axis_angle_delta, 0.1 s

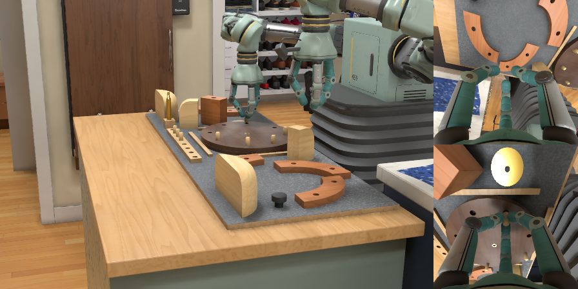R 418 -109 65, 0 0 -100, -86 50 0, 7, tips 0 -11 146, 10 6 146, -10 6 146. L 424 362 201, 0 -1 -100, 71 -71 0, 24, tips 0 20 147, 17 -10 147, -17 -9 147. Base. Camera 975 1565 479, -26 -93 -28, -96 27 0

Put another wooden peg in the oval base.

right position: 0.0 0.0 -0.7; rotation: -0.09 -0.99 -0.13 0.1; gripper: 0.0; thumb: 0.0 0.8 -0.4; index: -0.9 -0.5 -0.5; middle: 1.0 -0.5 -0.5
left position: 0.0 0.0 0.0; gripper: 2.4; thumb: 0.0 0.0 0.0; index: 0.0 0.0 0.0; middle: 0.0 0.0 0.0
base: 0.0 0.0 0.0
